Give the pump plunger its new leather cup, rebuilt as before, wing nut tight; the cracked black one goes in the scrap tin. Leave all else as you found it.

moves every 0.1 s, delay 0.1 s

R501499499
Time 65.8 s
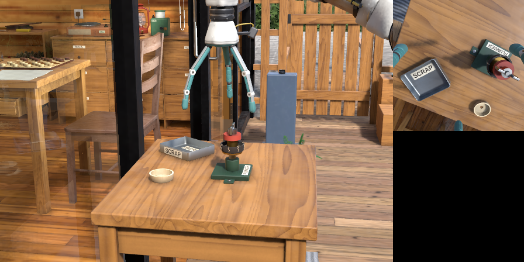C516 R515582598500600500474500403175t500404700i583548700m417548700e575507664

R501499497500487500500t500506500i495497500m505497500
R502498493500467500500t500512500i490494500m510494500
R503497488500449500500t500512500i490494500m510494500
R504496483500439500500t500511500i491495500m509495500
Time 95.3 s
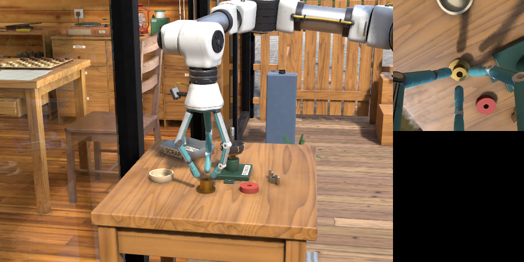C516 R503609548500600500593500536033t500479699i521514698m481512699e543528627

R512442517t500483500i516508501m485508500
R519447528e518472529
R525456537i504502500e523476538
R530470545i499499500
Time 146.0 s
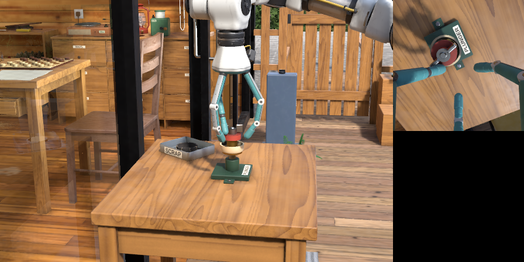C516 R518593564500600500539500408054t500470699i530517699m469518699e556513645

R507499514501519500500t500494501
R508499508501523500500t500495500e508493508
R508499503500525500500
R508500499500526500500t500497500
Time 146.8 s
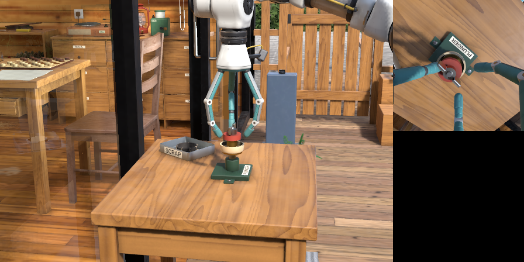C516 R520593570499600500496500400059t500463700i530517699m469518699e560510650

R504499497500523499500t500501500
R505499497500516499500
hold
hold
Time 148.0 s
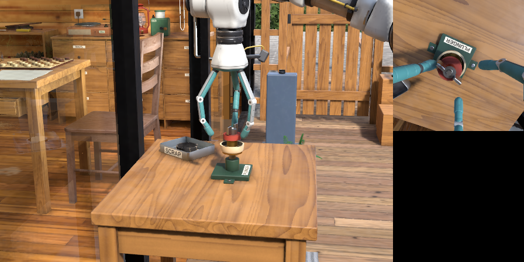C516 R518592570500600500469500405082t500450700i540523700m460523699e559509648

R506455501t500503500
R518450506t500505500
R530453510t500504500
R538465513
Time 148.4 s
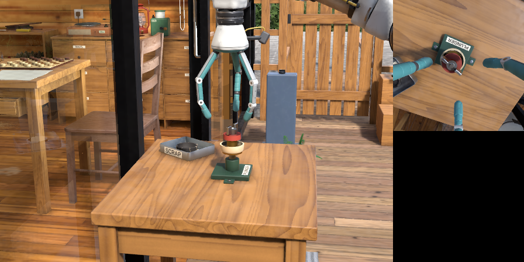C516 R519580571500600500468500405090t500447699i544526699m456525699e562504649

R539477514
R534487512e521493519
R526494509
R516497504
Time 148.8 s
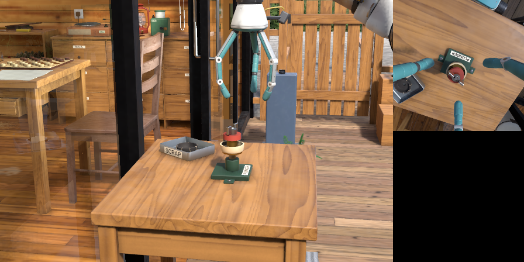C516 R530571575499600500468500405089t500449699i544526699m456525699e570500655

hold
hold
hold
R501499499
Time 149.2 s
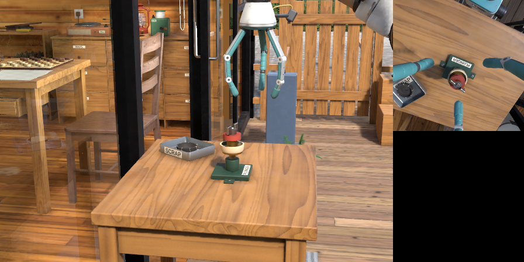C516 R535570577500600500468500405089t500449699i544526699m456525699e572499657

hold
hold
hold
hold
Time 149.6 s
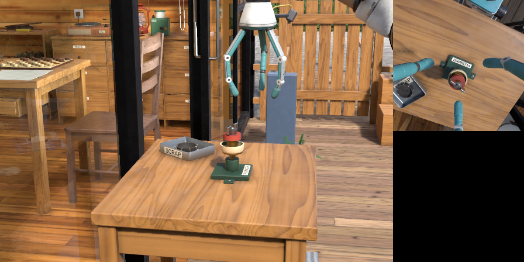C516 R535570577500600500468500405089t500449699i544526699m456525699e572499657

hold
hold
hold
hold
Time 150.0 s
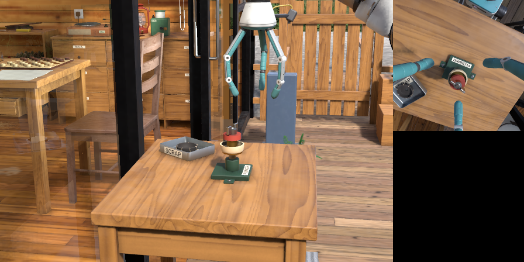C516 R535570577500600500468500405089t500449699i544526699m456525699e572499657

done
